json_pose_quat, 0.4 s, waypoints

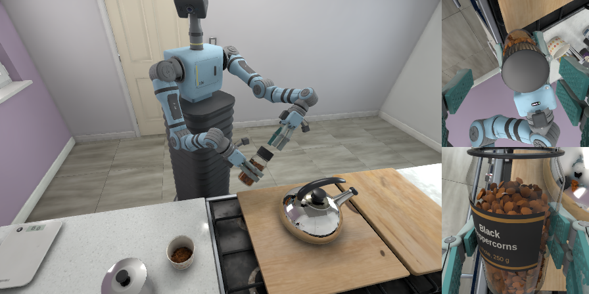R 515 -138 142, 54 47 -70, 82 -48 31, 66. L 526 -34 240, -12 -70 -71, 63 -60 49, 90. Camera 828 -668 728, -55 58 -61, 72 70 2
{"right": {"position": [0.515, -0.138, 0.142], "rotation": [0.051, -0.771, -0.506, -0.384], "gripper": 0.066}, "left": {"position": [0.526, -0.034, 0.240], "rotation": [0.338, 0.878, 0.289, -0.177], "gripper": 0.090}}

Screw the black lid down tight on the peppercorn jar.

{"right": {"position": [0.518, -0.207, 0.153], "rotation": [0.031, -0.772, -0.437, -0.461], "gripper": 0.056}, "left": {"position": [0.529, -0.010, 0.267], "rotation": [0.337, 0.878, 0.288, -0.179]}}
